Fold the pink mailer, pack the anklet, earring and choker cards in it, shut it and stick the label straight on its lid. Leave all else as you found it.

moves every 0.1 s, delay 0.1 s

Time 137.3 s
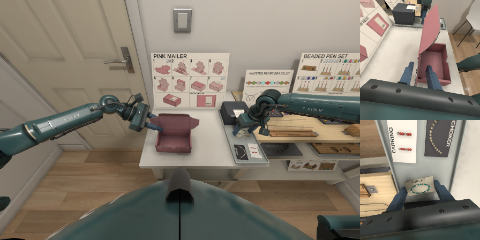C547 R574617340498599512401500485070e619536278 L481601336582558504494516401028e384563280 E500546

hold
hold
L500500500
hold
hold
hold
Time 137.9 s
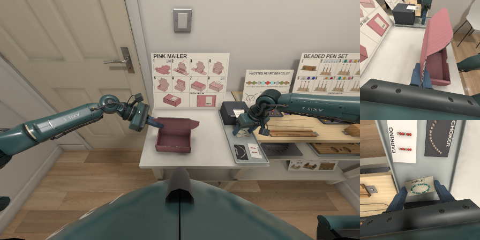C547 R574617340498599512401500485070e619536278 L481601336582558504494516401002e384563280 E500546

L500501501497500500500
L500502501493500500500
L500502502488500501500
L501502502485500501500
L500502501490500501500
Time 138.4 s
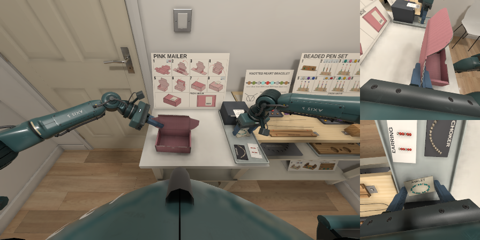C547 R574617340498599512401500485070e619536278 L481601337581558497494503400002e386563282 E500546

L500502500
hold
hold
R500491498e501494498
R500477496e504488493
R501464490
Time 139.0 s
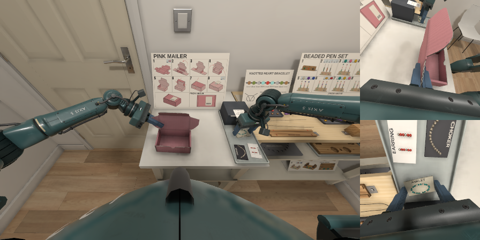C547 R574616340498599512401499485070e619536278 L481601337581558493494497400002e387563284 E500546

R500461482
R489467482500501500500
R476478484500502500500
R463489487501503500500
R454496488502504501500
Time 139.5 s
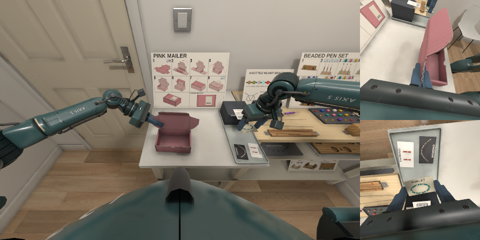C547 R569598332498599513401500487070e622529272 L481600337581558493494497400002e387563284 E500546

R451499489502504500500e480491527
R451499490502504500500e477491529
R451499490502504501500e472493530
R451500489502504501500e469495530
R451499489502504501500e466494529
